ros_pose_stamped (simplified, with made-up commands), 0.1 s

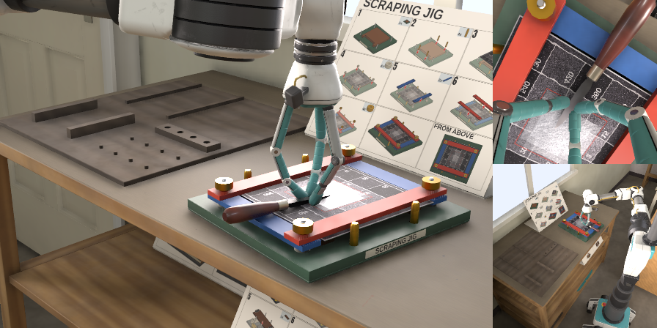R 427 -501 49, -2 1 -100, 37 93 0, 6, tips 0 -14 199, 2 5 199, -8 4 199. Base. Camera -530 -983 508, 80 49 -36, 52 -85 0
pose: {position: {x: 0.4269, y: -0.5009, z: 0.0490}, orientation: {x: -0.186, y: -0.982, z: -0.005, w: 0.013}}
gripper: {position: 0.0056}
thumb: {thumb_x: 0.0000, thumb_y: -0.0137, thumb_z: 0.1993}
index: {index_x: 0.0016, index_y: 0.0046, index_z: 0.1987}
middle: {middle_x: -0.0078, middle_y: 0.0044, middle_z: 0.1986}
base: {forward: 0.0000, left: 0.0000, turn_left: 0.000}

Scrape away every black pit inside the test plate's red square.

pose: {position: {x: 0.4381, y: -0.4655, z: 0.0454}, orientation: {x: -0.061, y: -0.998, z: 0.000, w: 0.018}}
gripper: {position: 0.0000}
thumb: {thumb_x: 0.0000, thumb_y: -0.0060, thumb_z: 0.1976}
index: {index_x: -0.0020, index_y: -0.0010, index_z: 0.1966}
middle: {middle_x: -0.0022, middle_y: 0.0017, middle_z: 0.1966}
base: {forward: -0.0002, left: 0.0000, turn_left: -0.001}
